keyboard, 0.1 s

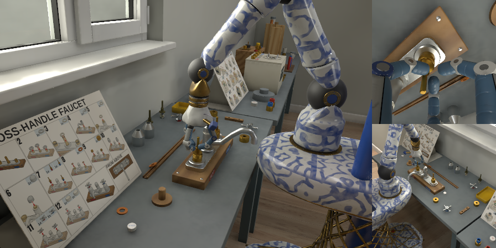R 50 454 891, -1 100 0, -100 -1 3, 16, tips 0 -17 133, 13 7 132, -14 7 132. Base. Camera 556, 2 38 92, 100 -5 0

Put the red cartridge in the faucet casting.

> a15 r2 s15 q5 z21 thumb 0 -4 0 index 3 1 0 middle -3 2 0
